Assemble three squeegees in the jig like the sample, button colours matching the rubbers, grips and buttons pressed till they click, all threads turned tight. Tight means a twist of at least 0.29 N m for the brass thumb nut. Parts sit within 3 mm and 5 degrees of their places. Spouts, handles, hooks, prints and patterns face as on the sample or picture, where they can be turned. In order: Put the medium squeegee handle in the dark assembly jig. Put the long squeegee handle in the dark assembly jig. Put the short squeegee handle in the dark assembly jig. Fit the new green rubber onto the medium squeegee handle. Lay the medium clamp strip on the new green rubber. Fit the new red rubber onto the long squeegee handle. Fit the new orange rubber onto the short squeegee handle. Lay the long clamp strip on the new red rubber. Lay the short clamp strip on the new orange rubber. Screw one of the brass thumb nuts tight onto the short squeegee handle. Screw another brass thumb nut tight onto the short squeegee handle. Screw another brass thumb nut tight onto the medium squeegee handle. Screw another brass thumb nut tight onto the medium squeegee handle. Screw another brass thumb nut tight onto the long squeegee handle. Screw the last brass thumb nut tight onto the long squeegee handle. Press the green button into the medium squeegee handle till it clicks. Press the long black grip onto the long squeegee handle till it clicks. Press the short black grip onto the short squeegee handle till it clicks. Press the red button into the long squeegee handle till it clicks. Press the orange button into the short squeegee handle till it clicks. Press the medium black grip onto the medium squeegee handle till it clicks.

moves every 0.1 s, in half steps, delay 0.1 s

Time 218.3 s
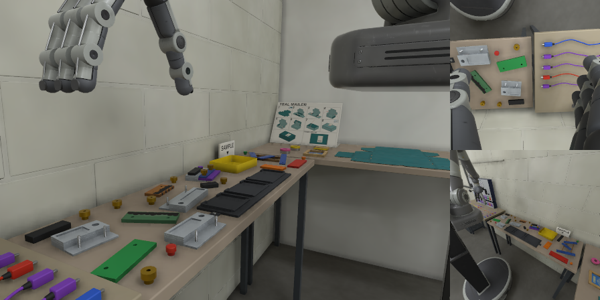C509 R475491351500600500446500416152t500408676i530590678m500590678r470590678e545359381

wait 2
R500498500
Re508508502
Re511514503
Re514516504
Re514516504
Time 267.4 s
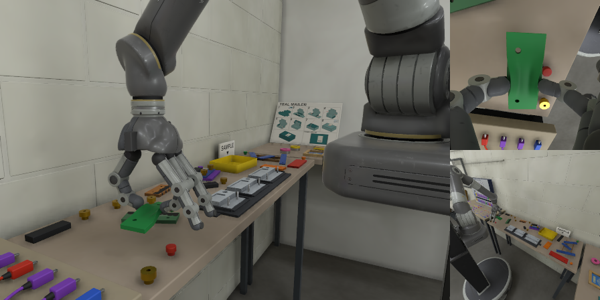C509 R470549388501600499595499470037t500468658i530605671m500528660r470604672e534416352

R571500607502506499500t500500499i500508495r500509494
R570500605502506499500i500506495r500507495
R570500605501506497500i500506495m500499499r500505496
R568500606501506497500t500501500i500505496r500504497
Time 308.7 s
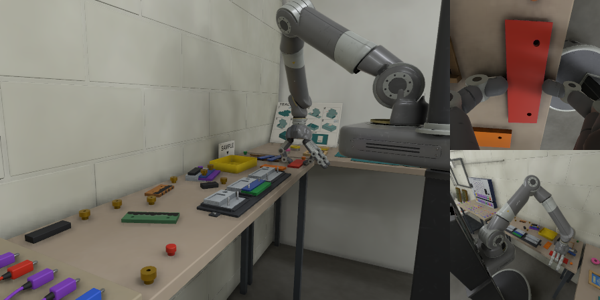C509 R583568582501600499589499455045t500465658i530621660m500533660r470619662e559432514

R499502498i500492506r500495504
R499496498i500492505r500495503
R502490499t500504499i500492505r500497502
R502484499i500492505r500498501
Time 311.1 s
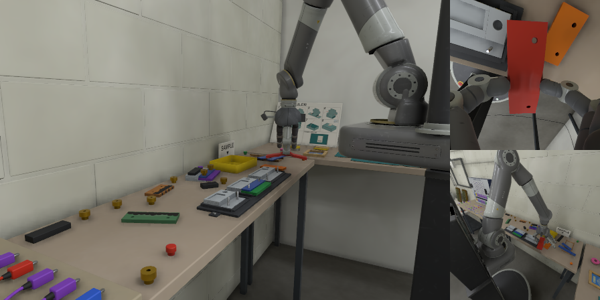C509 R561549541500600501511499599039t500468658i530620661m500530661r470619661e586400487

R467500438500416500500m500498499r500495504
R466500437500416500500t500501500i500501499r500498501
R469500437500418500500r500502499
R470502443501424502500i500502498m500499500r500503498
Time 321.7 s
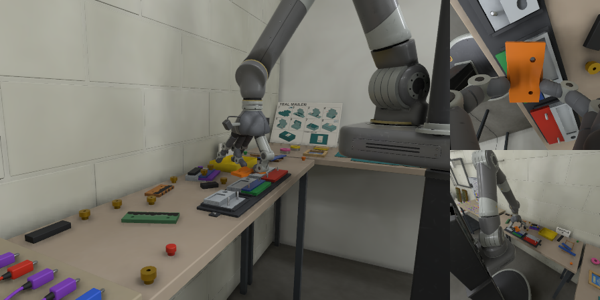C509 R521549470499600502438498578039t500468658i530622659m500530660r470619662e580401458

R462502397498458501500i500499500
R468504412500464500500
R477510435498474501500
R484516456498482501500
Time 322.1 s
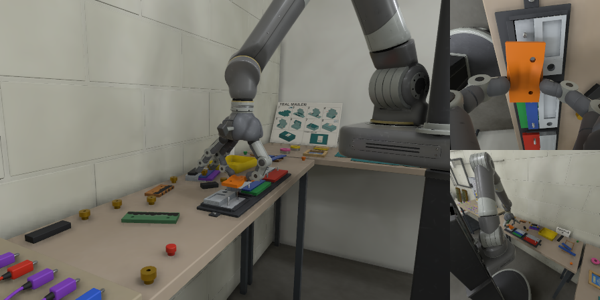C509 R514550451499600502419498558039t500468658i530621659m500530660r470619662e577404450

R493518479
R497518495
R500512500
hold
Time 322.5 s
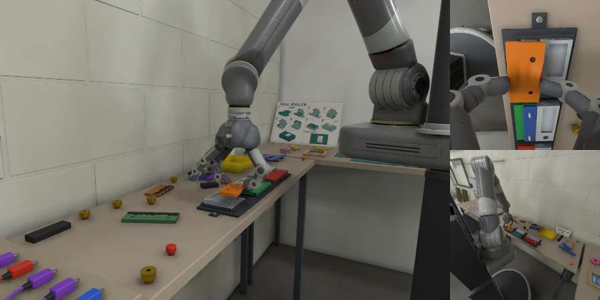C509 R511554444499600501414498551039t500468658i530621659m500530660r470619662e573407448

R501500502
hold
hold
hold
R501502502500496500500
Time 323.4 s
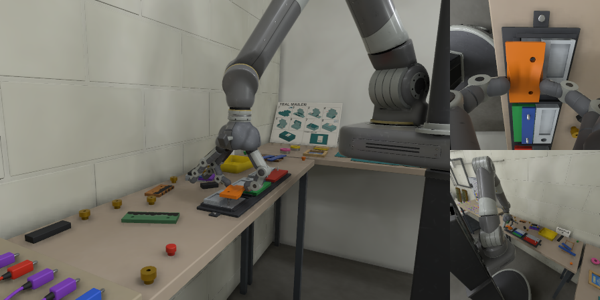C509 R512555445499600501413498549039t500468658i530621659m500530660r470619662e572407448

R500510500
R500510500
R502510499
R502512499
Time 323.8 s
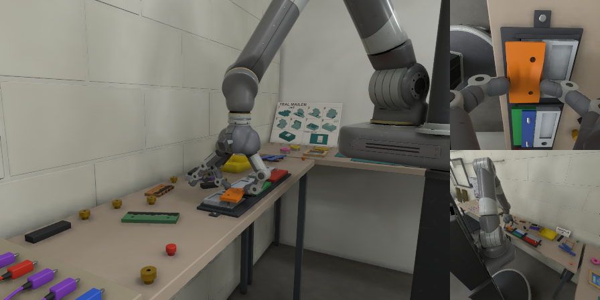C509 R512558445499600501413498549039t500468658i530621659m500530660r470619662e570408448

R500512500
R501512502
R501510502
R500506500
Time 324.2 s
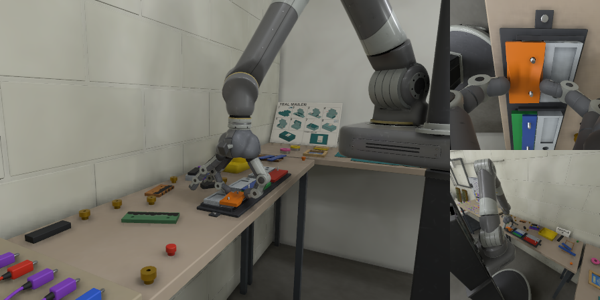C509 R512560445499600501413498549039t500468658i530621659m500530660r470619662e569410448

hold
hold
hold
Rt500501500m500499500r500502498
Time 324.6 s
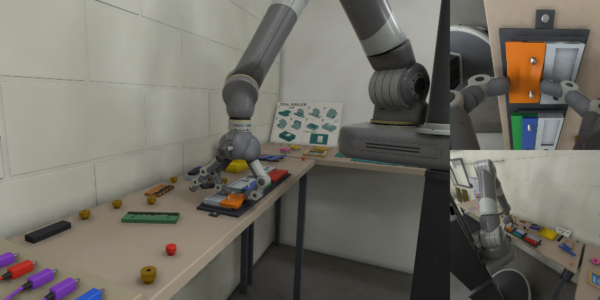C509 R512561445499600501413498549039t500468658i530621659m500530660r470619662e568410448

Rt500499500m500499500r500501500
Rt500498500m500502500
Rt500497500m500503500r500501499
Rt500496500m500504500r500500501
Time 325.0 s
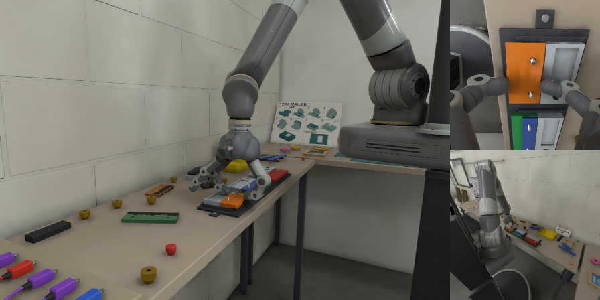C509 R512561445499600501413498549042t500466658i530621659m500531661r470619662e568410448

Rt500496502i500501499m500504502r500501499
Rt500496502i500502499m500504502r500503497
Rt500498501i500502499m500502501
R501496502i500502499m500502501r500505496
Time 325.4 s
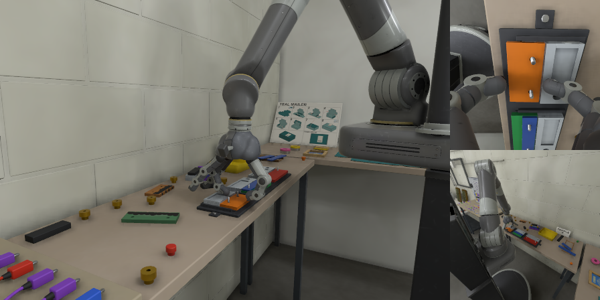C509 R512561445499600501413498549049t500462659i530623658m500535662r470617664e568410448

R500490500r500505496
R500478500r500505496
R500466500m500499500r500505496
R500464500
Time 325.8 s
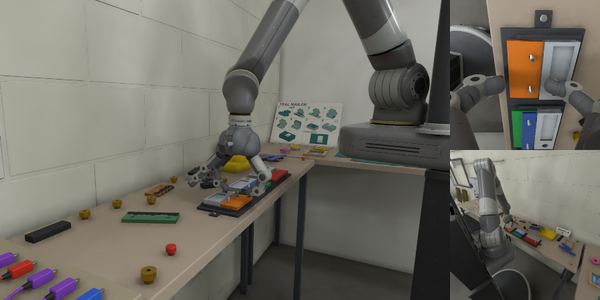C509 R512559445499600501413498549051t500462659i530624657m500536662r470621660e570409448

R500472500
R500486500
R500494500
hold
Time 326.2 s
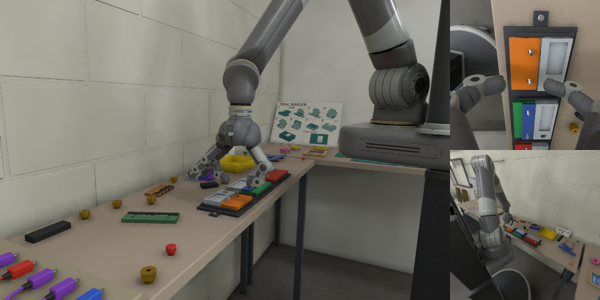C509 R512553445499600501413498549050t500462659i530624657m500536662r470624657e574406449

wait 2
Rt500498503m500502502
Rt500487511m500514510
Rt500467518m500534516
Rt500458515m500544513
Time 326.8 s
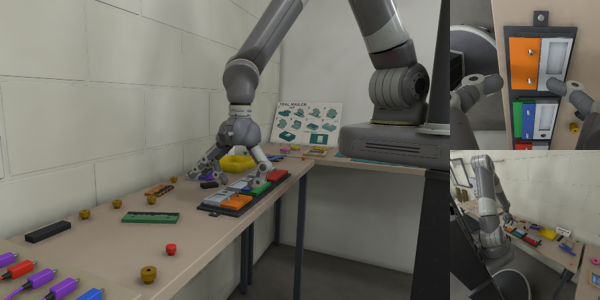C509 R512552445499600501413498549067t500455667i530624657m500545669r470625657e574406449

Rt500460506m500537505
Rm500522499
Rt500487497m500509499
hold
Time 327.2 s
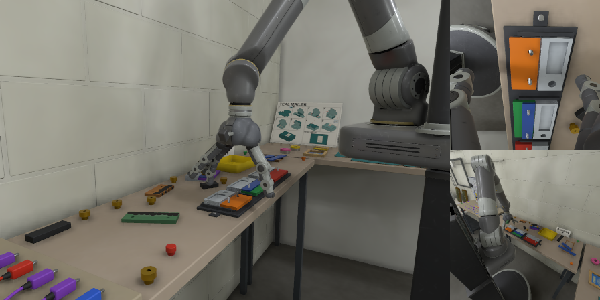C509 R512552445499600501413498549152t500410677i530624657m500589678r470625657e574406449

Rt500498499
R500496500
R501490502
R504488511500496500500
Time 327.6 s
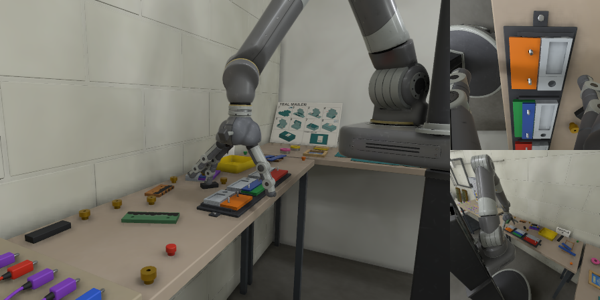C509 R512552445499600501413498549152t500407676i530624657m500591678r470625657e574406449

R510492529500492500500
R517494555500486500500
R527496579500480500500e513488534
R531500595500474500500
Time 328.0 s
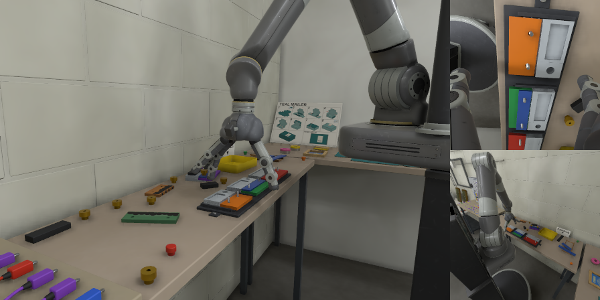C509 R515550454498600501409498541152t500407676i530624657m500591678r470625657e577404453

R534500607502472499500
R535500614501470497500
R536500615499470498500
R538502614500470500500
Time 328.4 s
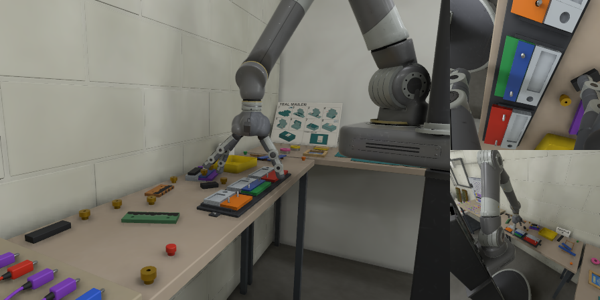C509 R521550474499600500403499523152t500407676i530624657m500591678r470625657e580401464

R538502614502470499500
R537500613502470499500
R537500613502470499500
R536502615502470499500
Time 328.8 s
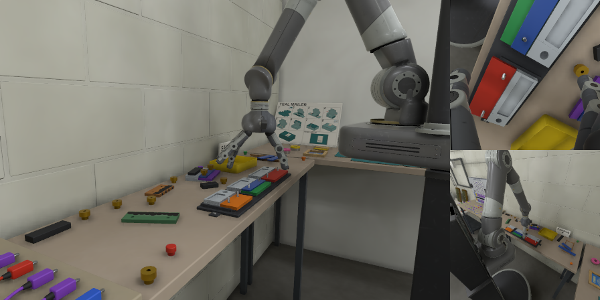C509 R531550503499600500400499496152t500407676i530624657m500591678r470625657e582400477

R535502614502470499500
R535500614502470499500
R538500614502470499500
R538502614502470499500
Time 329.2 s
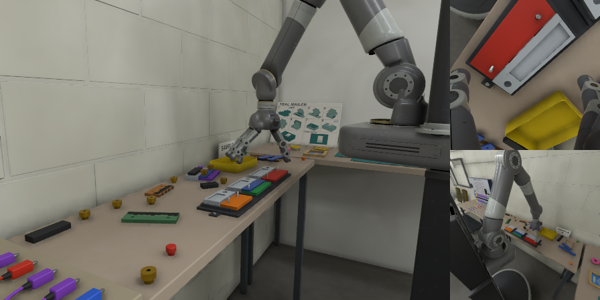C509 R539551528499600500404499473152t500407676i530624657m500591678r470625657e585401489

R537502613502470499500e505516553
R537500613502470499500e506518554
R535500614500470500500e511520559
R536502615500470500500
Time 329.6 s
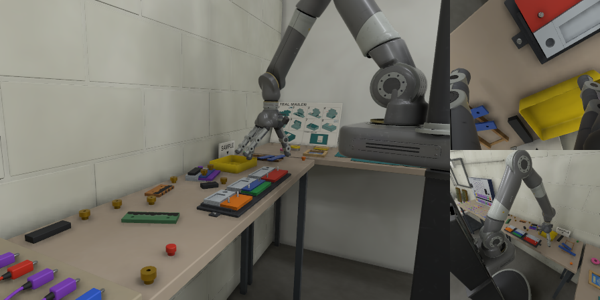C509 R547551553500600500413500451152t500407676i530624657m500591678r470625657e586405502

R537502613502470499500
R537500613502470499500
R537500613502470499500
R535502609501472502500
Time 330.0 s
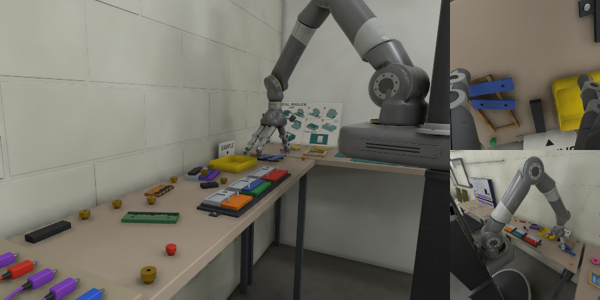C509 R556551579500600499426500432152t500407676i530624657m500591678r470625657e590411516

R533504601501474502500
R527508584502478499500
R519514561502484499500
R508518534503490501500
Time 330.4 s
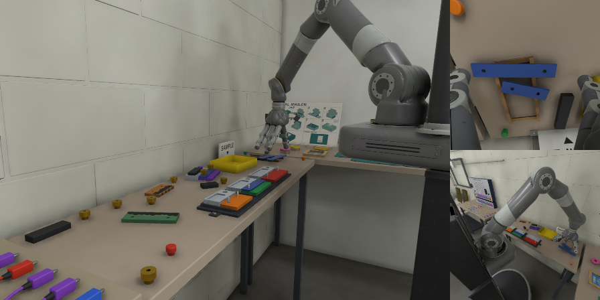C509 R563553599500600499441500420152t500407676i530624657m500591678r470625657e594419530

R503520514
R501516502
hold
hold
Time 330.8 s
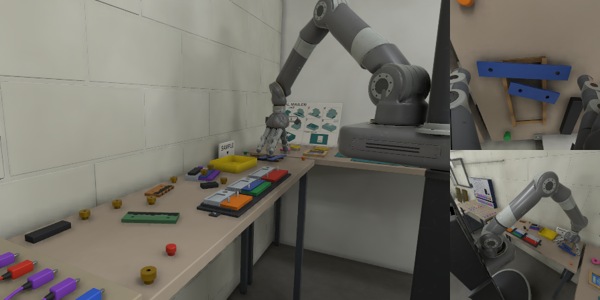C509 R563556602500600500443500418152t500407676i530624657m500591678r470625657e595423534

hold
Rt500495498m500505498
hold
R500500500
hold
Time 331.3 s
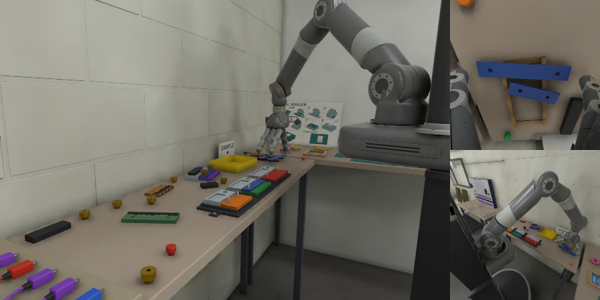C509 R563556602500600500443500418152t500405675i530624657m500593677r470625657e595423533

hold
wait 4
R500512500
R500524500
R500530500
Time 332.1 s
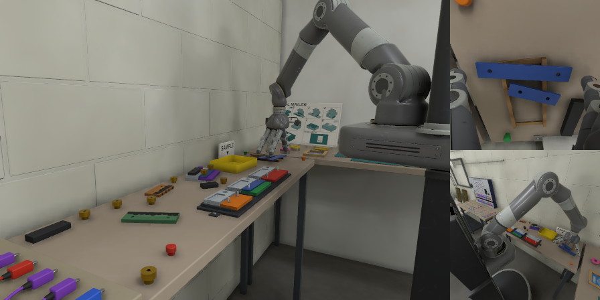C509 R563557602500600500443500418152t500402674i530624657m500595676r470625657e594423534

R500526500
R500516500
hold
hold
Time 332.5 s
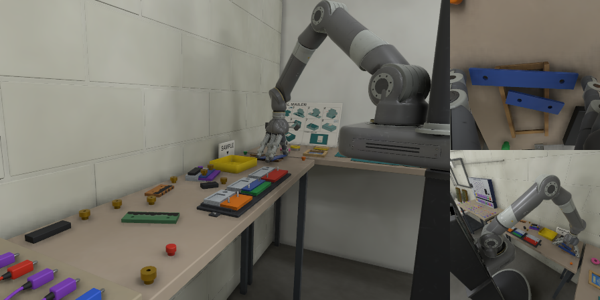C509 R563563602500600500443500418152t500402674i530624657m500595676r470625657e593426536

hold
Rt500510502m500490502
hold
hold
Rt500502501i500499501m500496501r500499501
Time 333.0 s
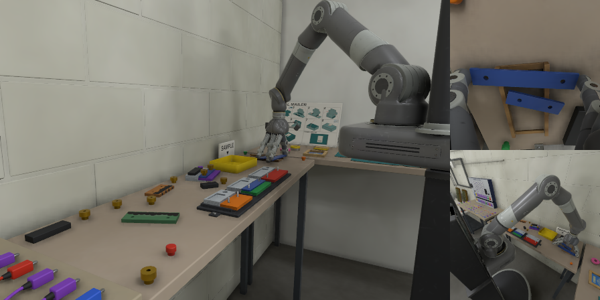C509 R563563602500600500443500418152t500409676i530624657m500588678r470625657e594426536

Rt500502502i500494505m500495503r500495504
Rt500504502i500493506m500493502r500494505
Ri500492506m500494502r500494505
Rt500505501i500493505r500493506
R500494500i500494504r500494505
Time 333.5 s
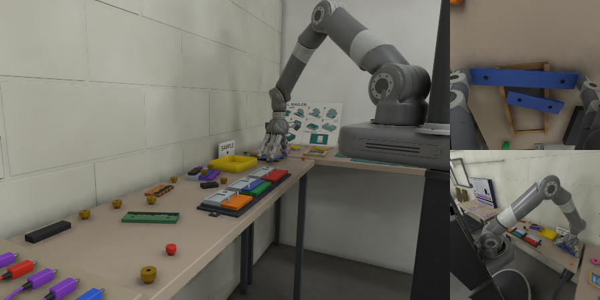C509 R563563602500600500443500418152t500410676i530618663m500586678r470619662e594426536

R500480500i500496503r500497502
R498462492i500497502r500501499
R496448477r500501499
R490446450500498500500r500498501e498456453
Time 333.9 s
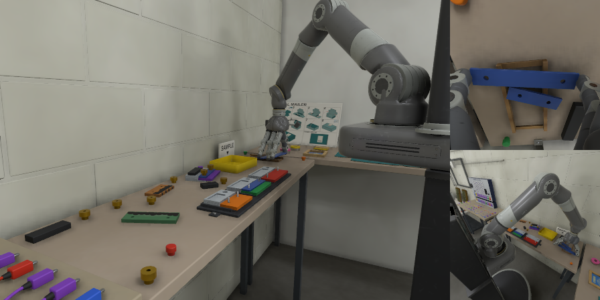C509 R563558602500600500443500418152t500411676i530612667m500587678r470614666e594423534

R484460419499496498500
R478476397499496498500
R476490387499494498500r500498501
R477498379498494501500
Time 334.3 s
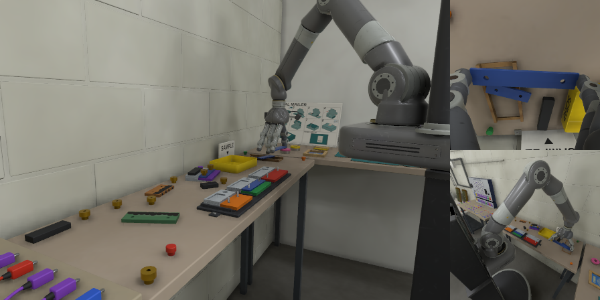C509 R560550585500600501445501417152t500411676i530611668m500587678r470612667e594413522

R476500378498494501500
R476500382
R475500380497494499500
R475500380497494499500
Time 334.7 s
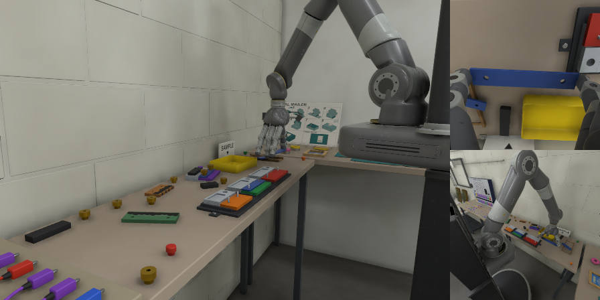C509 R555549559500600501448501415152t500411676i530611668m500587678r470610668e594405508

R475498380499494498500
R477500384500494500500
R477502388498494501500
R481506407
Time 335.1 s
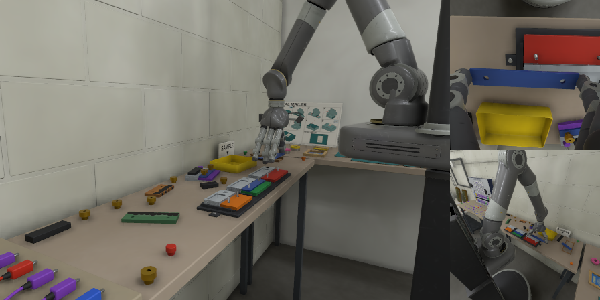C509 R549549533500600501452501412152t500411676i530611668m500587678r470610668e594400496

R486512432497498499500
R492518458
R497522483498498501500
R499516498
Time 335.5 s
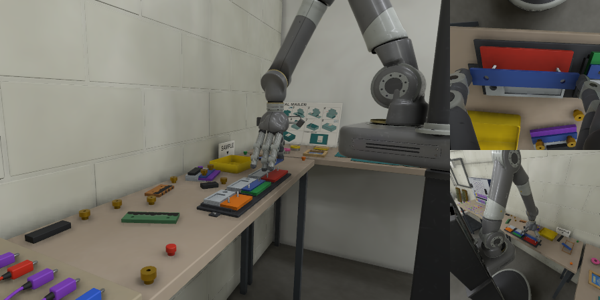C509 R546552516500600500454501411152t500411676i530611668m500587678r470610668e591399491

R501508502
hold
hold
hold
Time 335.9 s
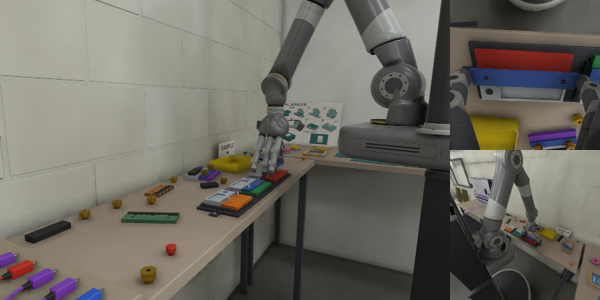C509 R546554516500600500454500411152t500411676i530611668m500587678r470610668e590400492

R499502503
R499506503
R501508502
R500506500
R500508500
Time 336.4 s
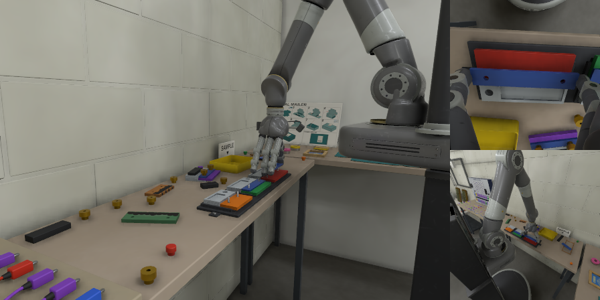C509 R546556517500600500454500411152t500411676i530611668m500587678r470610668e589401493

R500512500
R500514500
R500512500
hold
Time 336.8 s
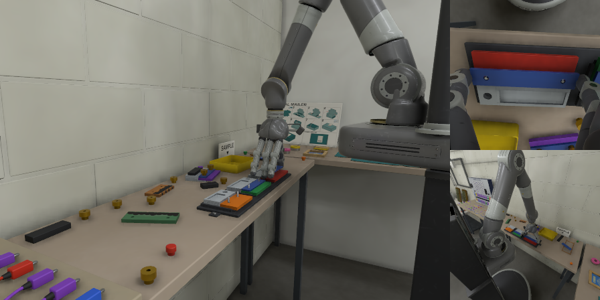C509 R546558516500600500454500411152t500411676i530611668m500587678r470610668e587402494

hold
hold
Rt500501501m500501500
R500500500
hold
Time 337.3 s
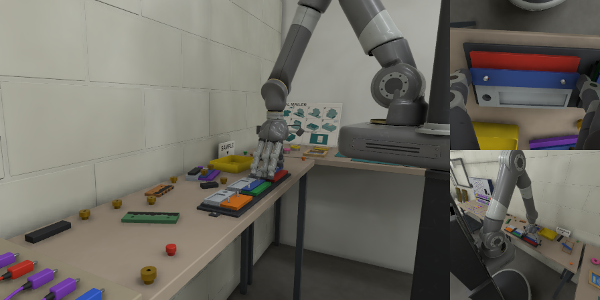C509 R546559517500600500454500411152t500410676i530611668m500588678r470610668e586402495

Rt500501501m500501500
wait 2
Rt500500501m500501499
Rt500498500
Rt500497499m500501500
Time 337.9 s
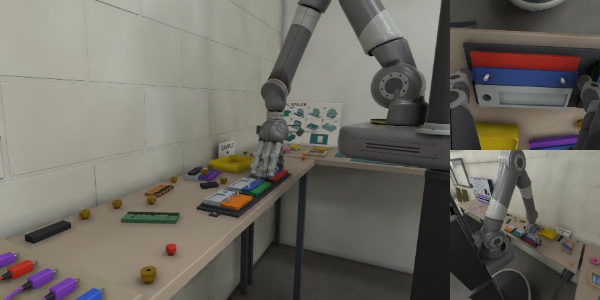C509 R546559517500600500454500411152t500410677i530611668m500590678r470610668e586402495

Rt500496498m500499501
Rt500496498m500499501
Rm500500501
Rt500497499m500503499
Rm500503499
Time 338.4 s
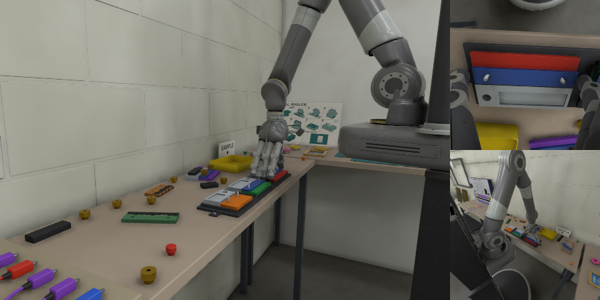C509 R546559517500600500454500411152t500407675i530611668m500590678r470610668e586402495

R500498500
R500486500
R500472500
R500466500
R502470499
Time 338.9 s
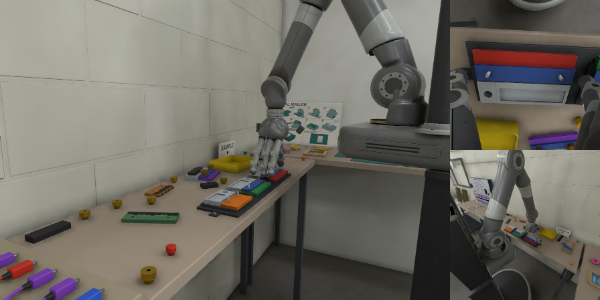C509 R546557517500600500455500411152t500404674i530611668m500592677r470610668e589401493

R500482500
R500494500
hold
hold
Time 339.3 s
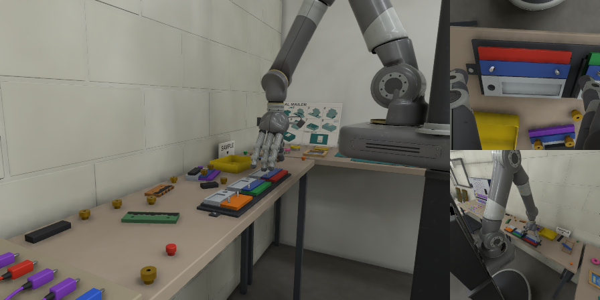C509 R546552516500600500455500411152t500404674i530611668m500592677r470610668e592399491

R501492502t500511502i500514489m500490501r500514489
R500486504500502500500t500515502m500486501
R500490516500510500500m500487500
R503496533500522500500t500508499m500489499
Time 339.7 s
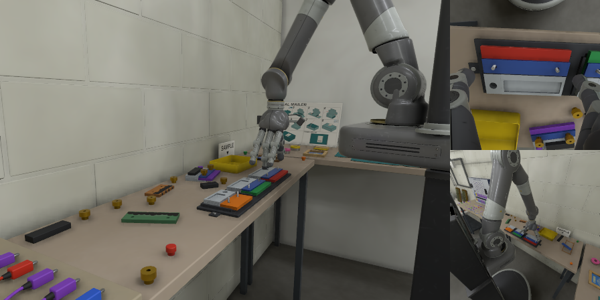C509 R546550517500600500453500412142t500416677i530622659m500581678r470622659e593398490

R504498555500534500500t500506499m500489500
R508500574500544500500m500488500e486510520
R508502595500556500500t500505499m500487500
R507502609502566499500t500507500m500488500
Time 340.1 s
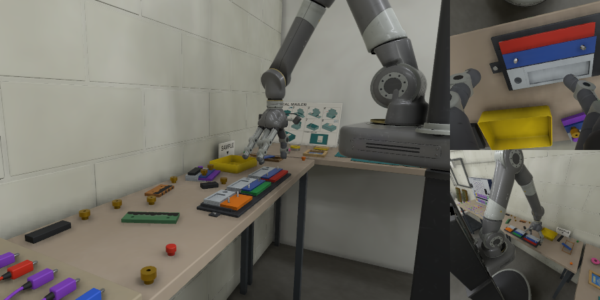C509 R547549531500600500430499429121t500423676i530624657m500567678r470624657e592400493

R509502617502572499500t500509500m500488500
R512502618501572502500t500510500m500488500
R512504618501572502500t500510500m500488500
R510504619501570502500t500510500m500488500
